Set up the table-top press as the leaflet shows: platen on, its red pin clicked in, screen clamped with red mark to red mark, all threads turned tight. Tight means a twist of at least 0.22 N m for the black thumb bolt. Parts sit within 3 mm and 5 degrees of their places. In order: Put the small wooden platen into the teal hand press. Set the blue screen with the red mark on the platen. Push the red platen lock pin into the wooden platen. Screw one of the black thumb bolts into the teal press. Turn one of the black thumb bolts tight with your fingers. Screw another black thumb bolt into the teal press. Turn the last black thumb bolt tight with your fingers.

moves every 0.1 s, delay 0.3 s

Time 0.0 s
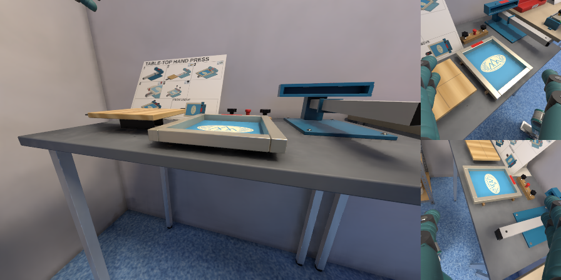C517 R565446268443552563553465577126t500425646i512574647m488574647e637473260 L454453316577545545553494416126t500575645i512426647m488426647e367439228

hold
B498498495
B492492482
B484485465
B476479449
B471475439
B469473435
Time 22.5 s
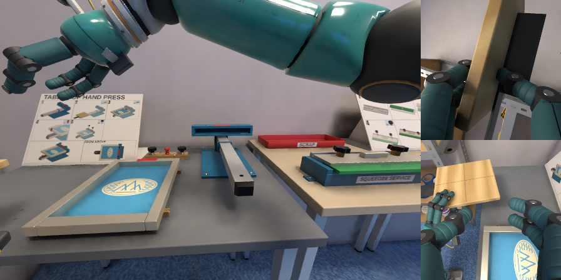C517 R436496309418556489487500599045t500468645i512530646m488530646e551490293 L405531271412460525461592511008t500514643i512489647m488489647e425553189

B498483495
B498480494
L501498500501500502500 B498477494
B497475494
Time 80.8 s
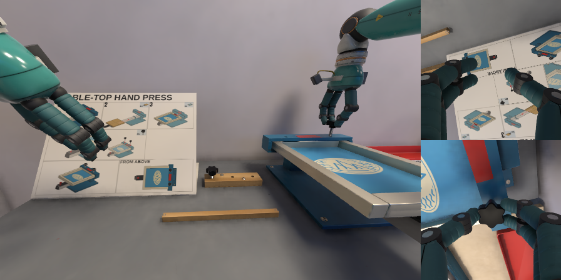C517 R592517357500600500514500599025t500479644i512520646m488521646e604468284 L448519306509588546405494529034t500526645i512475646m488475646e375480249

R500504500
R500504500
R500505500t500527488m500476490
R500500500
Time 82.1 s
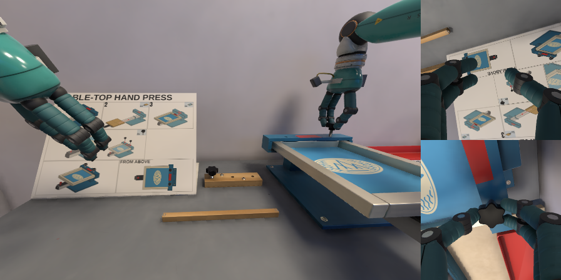C517 R592518357500600500528500596025t500479644i512520646m488521646e604469284 L448518306509588546405494529034t500526645i512475646m488475646e375480249

R501500500500558500500
R501500500499558501500
R501500500499558501500
R501500499500558500500
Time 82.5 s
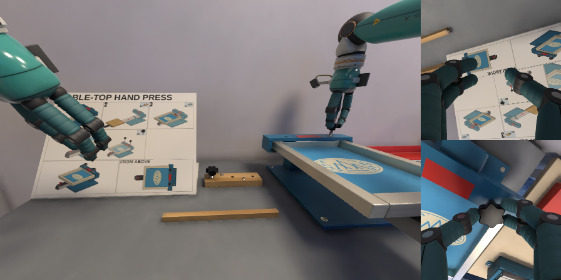C517 R592518358500600500591500541025t500479644i512520646m488521646e603469284 L448518306509588546405494529034t500526645i512475646m488475646e375480249

R501500499500558500500
R501500499499558500500
R500500499499558501500
R500500499500558501500
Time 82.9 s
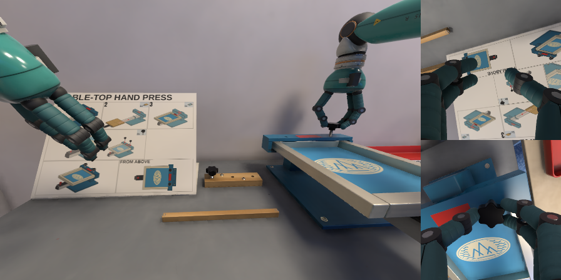C517 R593518358500600500590500457025t500478644i512520646m488521646e603469284 L448519306509588546405494529034t500526645i512475646m488475646e375480249

R500500499500558500500
R500500498499558500500
R500500499499558501500
R500500499499558501500
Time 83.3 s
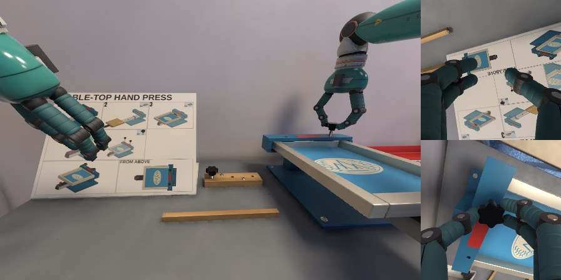C517 R593518358500600500526500403025t500478645i512520646m488521646e604470284 L448518306509588546405494529034t500526645i512475646m488475646e375480249

R499500499499557500500
R499500499500558500500
R499500499500558500500
R499500499499558501500
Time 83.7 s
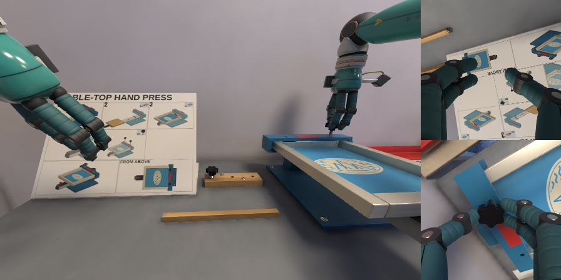C517 R593518357500600500443500418025t500478645i512519646m488521646e604470284 L448518306509588546405494529034t500526645i512475646m488475646e375480249

R499500499499558501500e499505501
R499500499500558501500
R499500500500558501500
R499500500499558500500
